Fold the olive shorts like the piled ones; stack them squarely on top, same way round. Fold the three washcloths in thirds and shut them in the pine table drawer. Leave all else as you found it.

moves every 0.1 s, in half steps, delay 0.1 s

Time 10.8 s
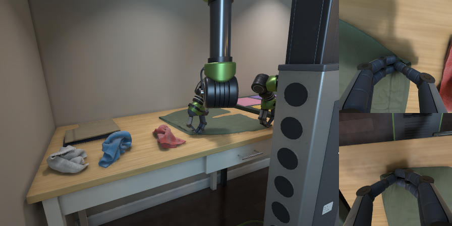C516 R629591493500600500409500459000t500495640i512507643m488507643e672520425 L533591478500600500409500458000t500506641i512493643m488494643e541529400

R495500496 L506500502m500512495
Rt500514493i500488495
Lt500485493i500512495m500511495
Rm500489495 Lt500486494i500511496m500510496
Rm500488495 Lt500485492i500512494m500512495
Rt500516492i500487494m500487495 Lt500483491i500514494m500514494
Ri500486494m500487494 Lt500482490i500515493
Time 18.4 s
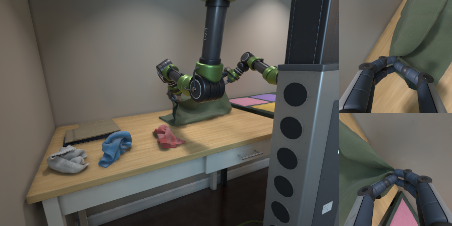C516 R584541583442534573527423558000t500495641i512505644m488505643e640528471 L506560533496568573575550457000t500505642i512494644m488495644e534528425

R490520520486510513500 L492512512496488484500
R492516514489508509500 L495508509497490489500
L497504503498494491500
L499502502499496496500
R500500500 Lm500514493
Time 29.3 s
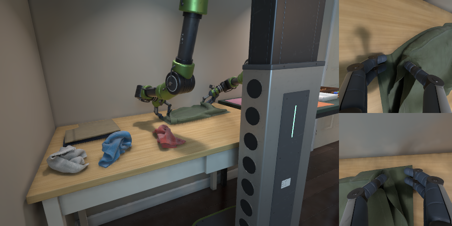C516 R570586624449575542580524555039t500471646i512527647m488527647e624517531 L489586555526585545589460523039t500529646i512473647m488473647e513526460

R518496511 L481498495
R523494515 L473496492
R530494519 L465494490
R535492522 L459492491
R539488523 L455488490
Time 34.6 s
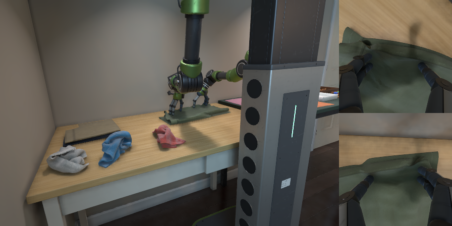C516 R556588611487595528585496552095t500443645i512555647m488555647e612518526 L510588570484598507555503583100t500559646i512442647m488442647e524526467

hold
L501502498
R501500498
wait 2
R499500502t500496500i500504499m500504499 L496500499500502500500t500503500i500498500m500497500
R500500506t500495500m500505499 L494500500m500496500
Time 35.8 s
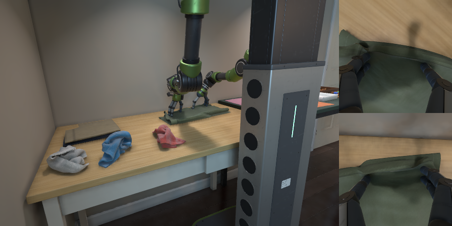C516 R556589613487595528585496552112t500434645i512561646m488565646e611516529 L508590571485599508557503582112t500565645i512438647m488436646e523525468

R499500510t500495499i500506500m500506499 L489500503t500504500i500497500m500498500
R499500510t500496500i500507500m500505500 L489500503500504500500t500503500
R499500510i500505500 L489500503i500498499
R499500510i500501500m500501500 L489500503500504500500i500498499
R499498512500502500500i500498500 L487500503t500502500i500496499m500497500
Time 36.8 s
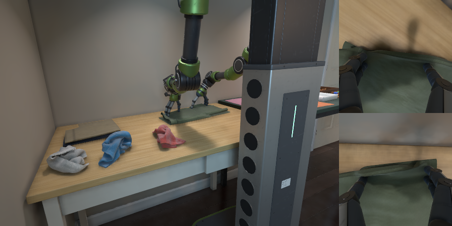C516 R555589617487595528586496551125t500428645i512570646m488570646e610513534 L503590573485599508561502579123t500571645i512431646m488431646e522524470

R501500504 L496500501499502502500i500500501m500501501
Lt500494501i500505501m500504501
Rt500502501 Lt500490503i500508502m500508502
Lt500485503i500512502m500511502
Rt500503501 L501502498500500500500
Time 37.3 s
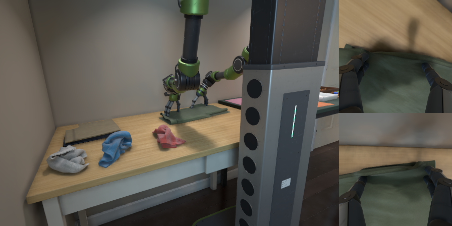C516 R556589618487595528586496551125t500428645i512570646m488570647e610512534 L503589573485598509561503579111t500565647i512438648m488437648e521524471

L499502496t500492501i500504500m500505501
hold
Rt500503501m500500499 Lt500499499i500499499m500501499
Lt500501499i500498499m500499499
Li500498499
hold
Rt500503501
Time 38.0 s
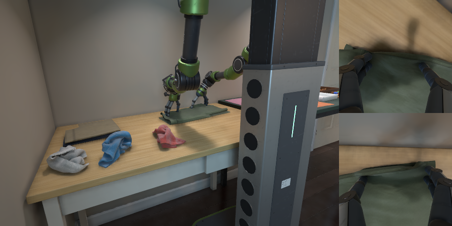C516 R555589618487595528586496551124t500428645i512570646m488570646e610512534 L503589573485598509561502579104t500562646i512440647m488440648e521524471

R502500501502500501500 L501502498502500501500t500501499
R501500504504500501500 L496502499i500499499
R500500506506500502500 L494502500504500501500m500499499
R500500508506500502500t500503501 L491500502505500504500
R499502510506500502500m500501501 L491500504507500504500t500499500m500500499
R499500510505500504500 L491500504i500501500
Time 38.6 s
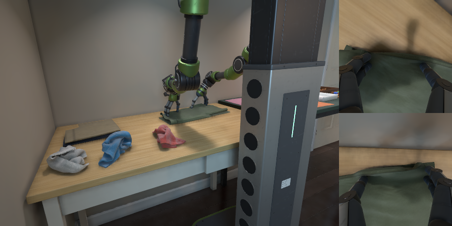C516 R555589619486594530586496551124t500429646i512570646m488570646e610512534 L502590573484598511561502579106t500563645i512440647m488440647e521525470

R499496510506500502500m500500501 L491496504506500502500
R498488506 L496488501t500498500m500501500
R496478501 L505478497
R493466494t500502501i500499500 L515466492i500501500
R487458488500500500500t500508500i500490500m500492500 L529460485500504500500t500491501i500507501m500507501
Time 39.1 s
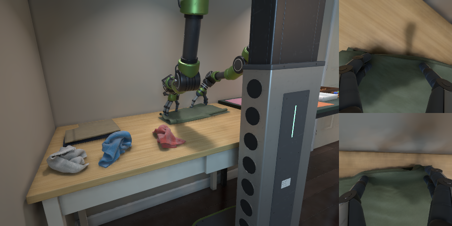C516 R555588621485593533586496551122t500431646i512570646m488570647e610513534 L501588574483598513561500579103t500561645i512441647m488441646e522525468

R480456482498502499500t500510499i500488500m500489499 L541456478498508499500t500480501i500516501m500516501
R473458478496502499500t500509499i500488500m500490499 L553458473495512496500t500469499i500524500m500524500
R470462475494502498500t500509499i500488500m500490499 L560462471495514496500t500497499i500504499m500504499
R468470474495502496500t500511500i500488500m500488500 L566468471493516496500t500499499i500504499m500504499
R466474474493502496500t500511500i500488500m500487500 L569476467493516496500t500497499i500503499m500503499
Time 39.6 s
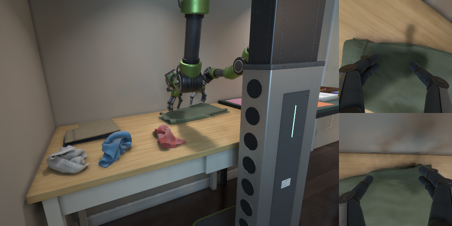C516 R551580618486594531586496550094t500444646i512554647m488556646e609514531 L509580570485598512566501575066t500541646i512457647m488457647e524526464

R464480473495502496500t500512500i500488500m500487500 L569480467493514494500t500496500i500506500m500506500
R464482473495504496500t500511500i500490500m500488500 L572484466493514494500
R464484471494502498500t500507500i500494500m500494500 L572486464493514494500
R464486471494502498500t500518497i500485498m500486499 L572488466495514496500
R464488473494502498500t500503500i500497500m500497500 L572490466495514496500
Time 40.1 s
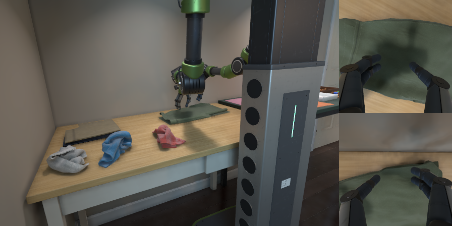C516 R544577613489595528587496549063t500459646i512540647m488540646e606514530 L523577563489599509573502568060t500539646i512462647m488462646e527527460

R464492473495502496500t500512498i500490499m500489499 L572494466495514496500
R464494473495502496500t500494501i500505501m500504501 L572496464495514495500
R464496471495502496500 L572496466493514494500
R464498471495504496500 L572498466493514494500
R464500471 L572502466493516496500
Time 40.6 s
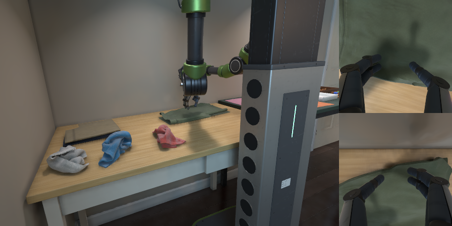C516 R537576608491597524588496548056t500463645i512536647m488537647e602513529 L537576557492599507579502561060t500539646i512462647m488462646e529528456

R464504473495504496500 L572506466493518496500
R466508474493502496500t500499500 L572508466493518494500
R469512477493502496500 L564512470491520493500
R474514480493502496500 L553514475491518493500
R483514485494504498500 L536514483493516494500
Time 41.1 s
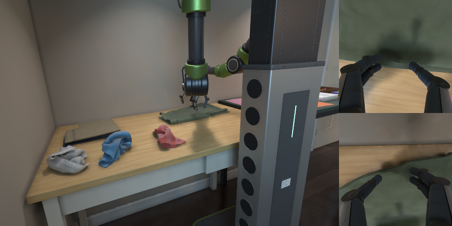C516 R530577603494598520588495546060t500461645i512538647m488538647e598511530 L551577551496600502586502551060t500539646i512462647m488462646e530528455

R490512491494502498500 L522512489495514496500
R496508493496502499500 L512508495497510497500
L505504497
hold
hold
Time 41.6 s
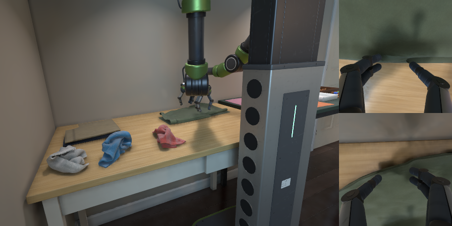C516 R528579601496598517589496545060t500461645i512538647m488538647e597510531 L554579549498600499590502544060t500539646i512462647m488462646e530528456

hold
R501502498 L499502498
R502506499498500499500 L498506499
R502512499 L498514501
R502516499496500499500 L498518501
R501524498496500499500 L497524503500498500500
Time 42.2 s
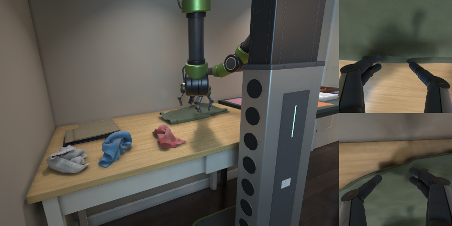C516 R528580602496599517589496545060t500461645i512538647m488538647e596509531 L554581550498600499590502544060t500539646i512462647m488462646e530528456

R501528496494500498500 L496528505
R501532496494498498500 L496532505
R501532496494498498500 L496532505
R501530496 L497530503
R504526495496500499500 L497526503
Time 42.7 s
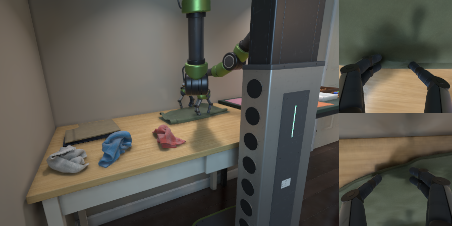C516 R528586601497599513589497546060t500461645i512538647m488538647e594506535 L553586551499600499589502545060t500539646i512462647m488462646e530528457

R503520497496500499500 L498522501
R503514497 L499516502
hold
R501504496
hold
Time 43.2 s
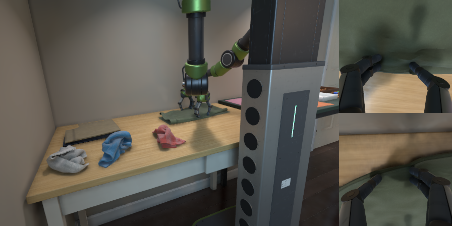C516 R528589601498599511589497546060t500461645i512538647m488538647e593504537 L553590551499600499589502545060t500539645i512462647m488462646e530528458

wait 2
Rm500500499
Rt500501500i500499500m500499500 Lt500499500i500501500m500501500
Rt500507499i500495499m500495499 Lt500493499i500505499m500505499
Rt500512498i500491499m500491499 Lt500488498i500509499m500509499
Rt500514498i500489499m500489499 Lt500485498i500512499m500512499
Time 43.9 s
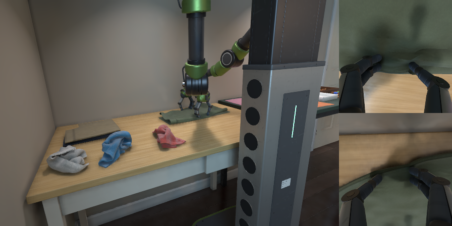C516 R528590601498599511589497546052t500466645i512535646m488536646e593503537 L553590552499600499589502545053t500534645i512465646m488464646e530528458

Ri500491499m500490499 L501504498i500510499
Li500508499m500508499
Rt500502500i500496500m500495500 Lt500497500i500505500m500505500
R501502496t500500501m500497501 Lt500499500i500503500m500503500
Rt500496501i500501501m500500501 Lt500503501i500499501m500499501
Rt500494502i500504501m500502501 Lt500507502i500496501m500497501
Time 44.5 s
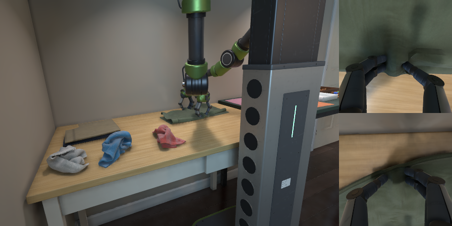C516 R528590601498599511589497546036t500474644i512527646m488528646e593503537 L553590552498600499589502545035t500525644i512473646m488472645e530528458

Rt500493502i500505501m500503501 Lt500507502i500496501m500496501
Rt500494501m500503501 Lt500507501i500495501m500496501
Rt500494501i500503500m500503501 Lt500506501m500496501
Rm500504501 Lt500506501i500496501
Rt500499501i500498500m500501501 Lt500502501i500499501m500499501
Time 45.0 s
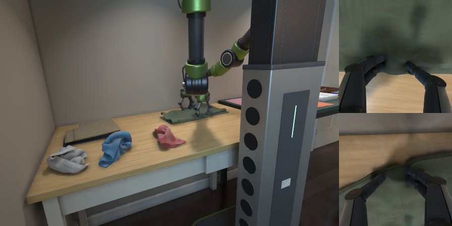C516 R528590601498599511589497546045t500468645i512531647m488530646e593503537 L553590552498600499589502545046t500532645i512469647m488469646e530528458

Rt500503499m500498500 Lt500497500i500502500m500502500
Rt500508498i500494499m500495499 Lt500492498i500506499m500506499
Rt500512497i500491498m500492498 Lt500488497i500509498m500509498
Rt500509498i500493498m500493499 Lm500508499
Rt500509498i500492498m500491499 Lt500491498i500508499m500508499
Rt500505500i500495500 Lt500495499
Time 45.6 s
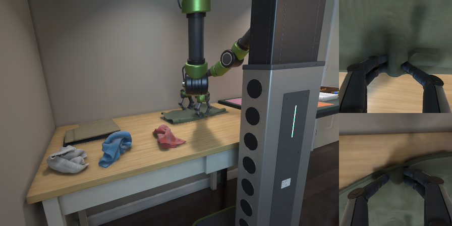C516 R528590601498599511589497546028t500479643i512523645m488524645e593503537 L553590552498600499589502545028t500521643i512477645m488476645e530528458

Rt500505499i500494499m500493499 Lt500495500i500506500m500506500
Rt500503500i500496500m500495500
Rt500504500i500496500m500494500 Lt500495499i500506499m500505499
Lt500495499m500505499
Rt500506499i500495499m500493499 Lt500493499i500507499m500506499
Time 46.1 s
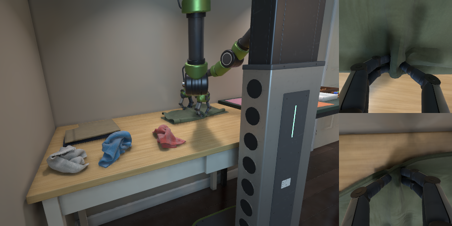C516 R528590601498599511589497546017t500484643i512518645m488518645e593503537 L553590552498600499589502545018t500516643i512482645m488482645e530528458

Rt500507498i500494499m500493499 Lt500494499i500506499m500506499
Rt500509497i500492498m500491498 Lt500491497i500509498m500509498
R501502496 Lt500490496i500510497m500509498
Rt500509497i500492498m500491498 Lt500487494i500512496m500512497
hold
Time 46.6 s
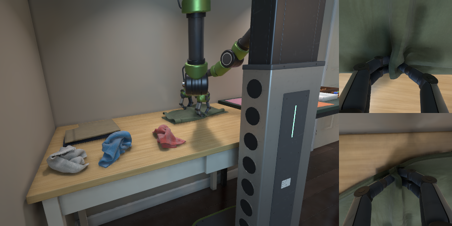C516 R528590601498599511589497546005t500490641i512512644m488512644e593503537 L553590552498600499589502545008t500511642i512487644m488487644e530528458

Rt500511495i500490496m500489496 Lt500484493i500514495m500514495
Rt500513494i500488496m500487496 Lt500484493i500515494m500514494
Rt500516492i500486495m500485494 Li500516494m500515494
Rt500518491i500486494m500484493 Lt500484492
Ri500485494m500484493 Lm500516494
Lt500483492i500516493m500516493
hold
Rm500483493
Li500517493
Lt500483491
Rt500519490i500485493
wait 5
R501494496 L501496498
R501484496 L501486496
R501470496 L501472496m500516493
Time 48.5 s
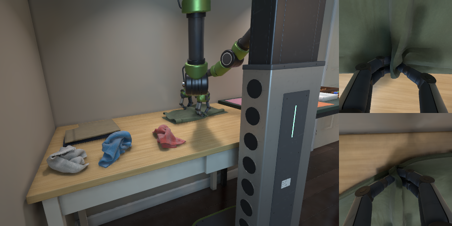C516 R528590601498599511589497546002t500491642i512510644m488511645e593504537 L553590552498600499589502545003t500508641i512488645m488489645e530528458

R501458496 L501458496
R501442496 L501442498m500516493
R501430496 L501432498
R502422499 L501424498
R502420499 L501420498502498501500
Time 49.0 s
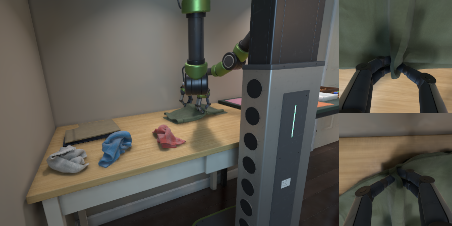C516 R528580601498599511589497546002t500491642i512510644m488511645e595508533 L553581552498600499589502545002t500508641i512489645m488489645e530528458

R502420499499500502500 L501420498503498503500
R501420498500500506500 L503420497505500504500
R501418498500500508500 L503420497507500506500
R501418496501500511500 L503420497508500508500
R503418497501500511500 L501420496512500510500
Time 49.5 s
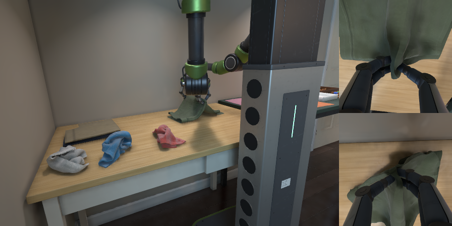C516 R528565601495599511589500546002t500491642i512510644m488511645e597510532 L553565552496600502589502545002t500508641i512489645m488489645e531528458

R504420499503500513500 L501420498513500512500
R504420501502502515500 L501420498515502513500
R505420504503502518500 L499420498517504513500
R509420507503506518500 L496420499519506514500
R512422508503508519500 L494420498520508516500
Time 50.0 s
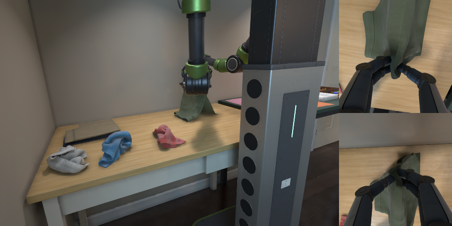C516 R529550601485598513589507546002t500491642i512510644m488511645e600511531 L552550552489599512589505545002t500508641i512489645m488489645e531528458

R514424510503510519500 L492422500520510516500
R517426515504512522500 L490424499522512517500i500517492
R518428517506514522500 L487428503523514515500
R520432518506516522500 L485432502525516515500
R520434518506518522500 L482436503525518515500t500482491
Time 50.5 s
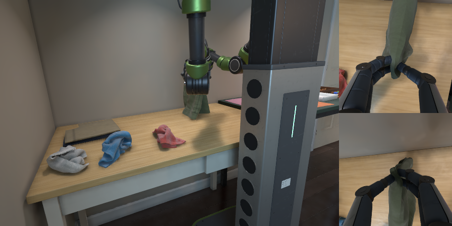C516 R531535604473595517590519539002t500491642i512510644m488511645e604513530 L550536553480594527592508539002t500508641i512489645m488489645e532528459

R522438519507518521500 L482440503523520515500
R522440519507520521500 L480442505523520513500
R524444519507520519500 L479444509524520511500m500516493
R526448520507522519500 L476446510524522509500
R526450520508522517500 L475448509523522508500
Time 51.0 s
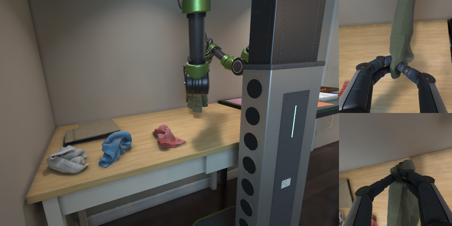C516 R535524608463590525591530529002t500491642i512510644m488511645e608515529 L546524555477587544595511528002t500508642i512489645m488489645e531528458

R524454519509522513500 L476454510519522507500
R522460517506520510500 L479460509513520504500
R519470514505518505500 L481468507510518503500
R516476511503514503500 L486476506506514502500
R509486507502510501500 L491484504
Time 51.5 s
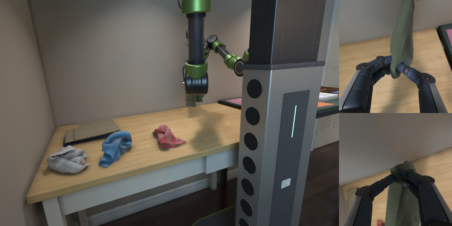C516 R540516612460586533592536518001t500492642i512510644m488511645e610516528 L542516557481581556598512516002t500508642i512489645m488490645e530527460

Rm500483492
L499494498500502500500
hold
hold
hold
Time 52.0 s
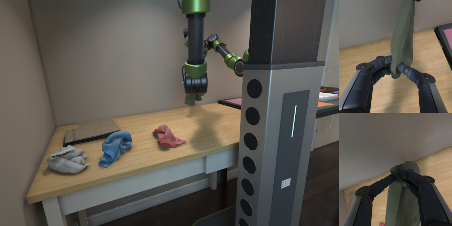C516 R540515613462585535592536515001t500492642i512510644m488511645e610516528 L541515558483581556598512513002t500508642i512489645m488490645e530527461

R501498498 Lm500516493
L501498496
hold
hold
hold
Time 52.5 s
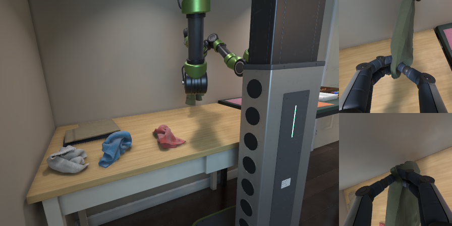C516 R540515613462585535592536515001t500492642i512510644m488511645e610516528 L541515558483581556598512513002t500508642i512489645m488490644e530527461

hold
hold
hold
hold
hold
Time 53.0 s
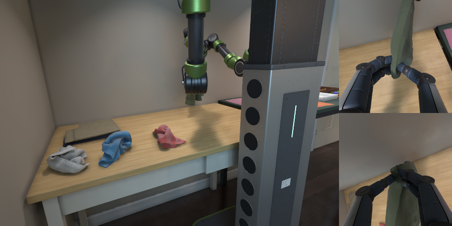C516 R540515613462585535592536515001t500492642i512510644m488511645e610516528 L541515558483581556598512513002t500508642i512489645m488490644e530527461

hold
hold
hold
B494507500
B484518500
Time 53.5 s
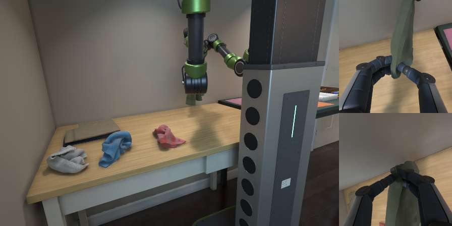C516 R540515613461585535592536515001t500492642i512510644m488511645e610516527 L541515558483581556598512513002t500508642i512489645m488490644e530527461

B472530500
R492490483502500501500 B465538500
B462542500
B464540500
B471532501
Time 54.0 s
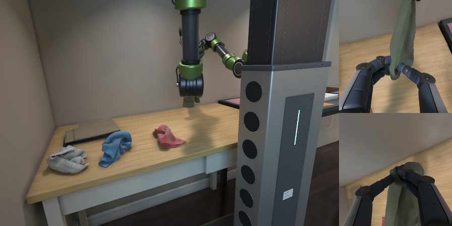C516 R530514591461585535592536515001t500492642i512510644m488511645e599516504 L531515536483581557598512513002t500508642i512489645m488490644e519527438

B482520501
hold
B501501506
B503501517
B503505529
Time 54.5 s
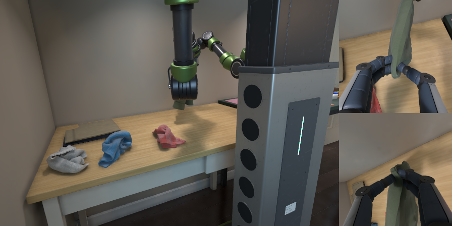C516 R524515584460585534592536516001t500492642i512510644m488511645e594516499 L526516529481581556598512515002t500508642i512489645m488490644e516527432

B503508540
B503510550
B503512560
B504513567
B505514573
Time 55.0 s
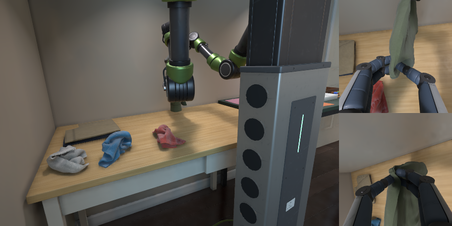C516 R492515571455585528588536531001t500492642i512510644m488511645e573516501 L503515518473581552594512531002t500508642i512489645m488490645e508527419

B506514578
Ri500485493 B506515582
B506516584
Li500518492 B506516584
B506516583
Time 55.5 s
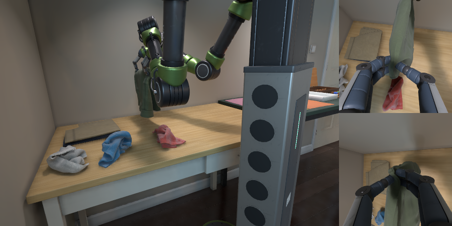C516 R443515542450585514576536554001t500492642i512509644m488511645e540516496 L469515494459581542582512556001t500508642i512489645m488489645e502527400

B505515580
Lt500482490m500517492 B505515576
B505513570
B505512563
B504510554
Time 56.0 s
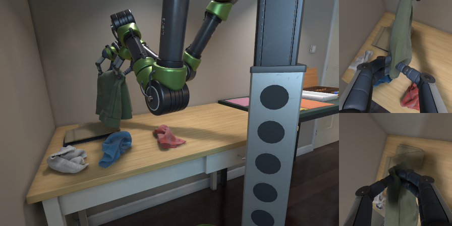C516 R406515501448585500558536573001t500492642i512509644m488510645e513516484 L444515461449581530564512576001t500508642i512489646m488489645e501527380

B503508544
R504498501 B503506534
B502504523
B501502512
hold
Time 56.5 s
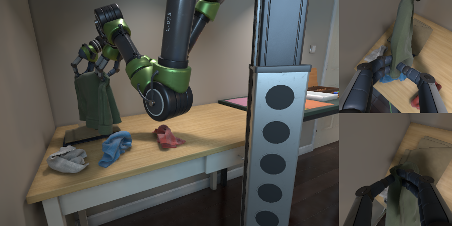C516 R393515478448585493548536580001t500492642i512509644m488510645e503516477 L435515444446581523554512584001t500508642i512489646m488489645e502527373

hold
hold
hold
hold
hold
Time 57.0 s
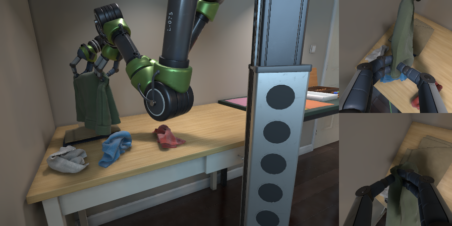C516 R393515479448585493548536580001t500492642i512509644m488510645e503516477 L435515444446581523553512584001t500508642i512489646m488489645e502527373

hold
L502498499
hold
hold
R502498499
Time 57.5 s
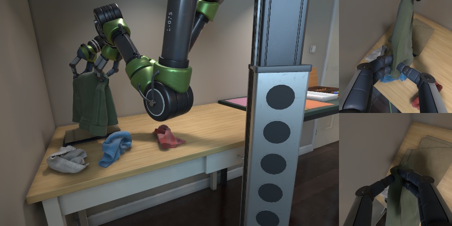C516 R393515478448585493548536580001t500492642i512509644m488510645e503516477 L435515444446581523553512584001t500508642i512489646m488489645e502527373

hold
hold
hold
hold
hold
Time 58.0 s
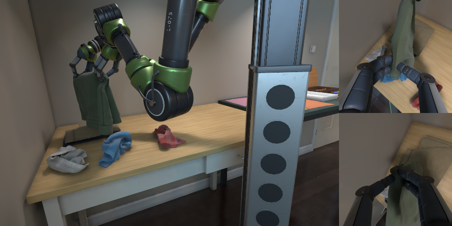C516 R393515478448585493548536580001t500492642i512509644m488510645e503516477 L435515444446581523553512584001t500508642i512489646m488489645e502527373

hold
hold
hold
hold
hold
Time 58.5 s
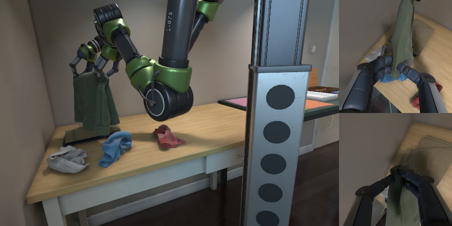C516 R393515478448585493548536580001t500492642i512509644m488510645e503516477 L435515444446581523553512584001t500508642i512489646m488489645e502527373

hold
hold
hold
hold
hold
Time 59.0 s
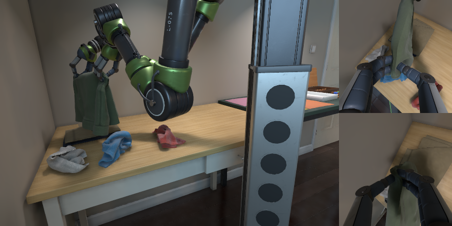C516 R393515478448585493548536580001t500492642i512509644m488510645e503516477 L435515444446581523553512584001t500508642i512489646m488489645e502527373

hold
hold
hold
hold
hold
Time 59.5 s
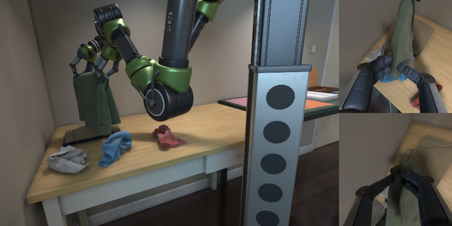C516 R393515478448585493548536580001t500492642i512509644m488510645e503516477 L435515444446581523553512584001t500508642i512489646m488489645e502527373

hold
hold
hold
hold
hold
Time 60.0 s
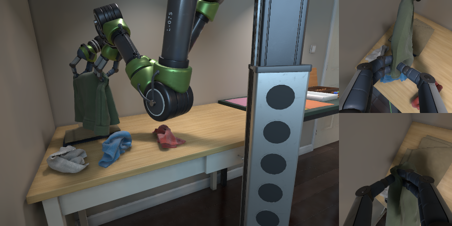C516 R393515478448585493548536580001t500492642i512509644m488510645e503516477 L435515444446581523553512584001t500508642i512489646m488489645e502527373

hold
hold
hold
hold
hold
